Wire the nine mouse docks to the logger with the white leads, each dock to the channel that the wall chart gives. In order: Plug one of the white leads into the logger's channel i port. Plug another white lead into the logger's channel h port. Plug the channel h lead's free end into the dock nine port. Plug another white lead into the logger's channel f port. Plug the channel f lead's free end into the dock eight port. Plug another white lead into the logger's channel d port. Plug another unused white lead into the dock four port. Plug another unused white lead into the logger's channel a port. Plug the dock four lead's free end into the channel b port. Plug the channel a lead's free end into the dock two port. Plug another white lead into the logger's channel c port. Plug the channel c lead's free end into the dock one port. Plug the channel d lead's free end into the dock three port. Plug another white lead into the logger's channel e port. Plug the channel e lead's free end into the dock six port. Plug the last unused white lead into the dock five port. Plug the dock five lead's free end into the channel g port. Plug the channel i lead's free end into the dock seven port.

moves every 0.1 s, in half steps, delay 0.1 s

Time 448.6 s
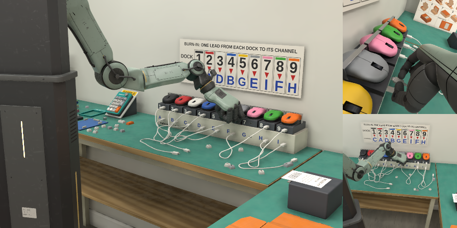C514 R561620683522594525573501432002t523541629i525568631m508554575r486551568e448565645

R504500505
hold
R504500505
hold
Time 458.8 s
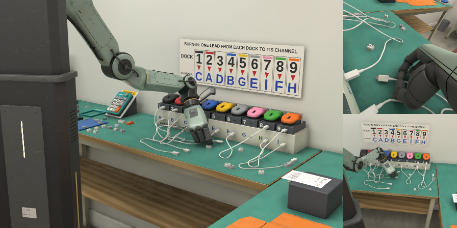C514 R539641678536593505491509401000t523548628i528561630m508554575r486552567e452559657

hold
Rt500504497i499496497m500499503r500499503
Rt500497499i498505499m500498509r500499506
Rt499491501i497512500m500499508r500497511
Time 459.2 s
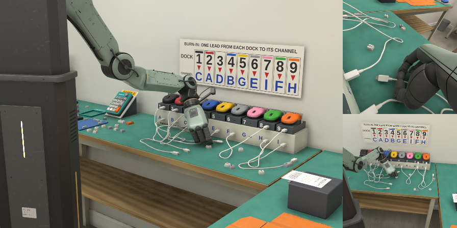C514 R539641678536593505491509401000t523547628i527561630m508554577r486551569e452559657

Rt499491501i497514501m500498510r500498509
Rt500491501i497512501m499500507r500499506
Ri499504500r500500503
Rt501496500
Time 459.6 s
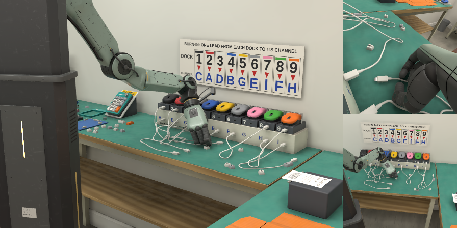C514 R539641678536593505491509401008t522537628i523577631m508552589r486549579e452559657

Ri500498500
hold
R500496500t501500501
R503480499
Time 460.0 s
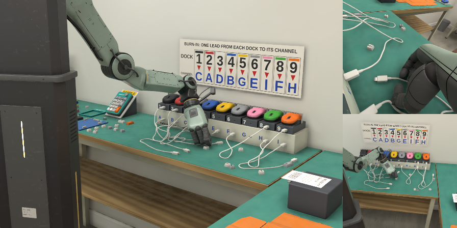C514 R539641678536593505491509401009t522536628i524575631m508552589r486549580e452559657

R507464500501494503500
R514468500498484506500t501501500
R520482499497478508500
R521490501497478508500t501501500
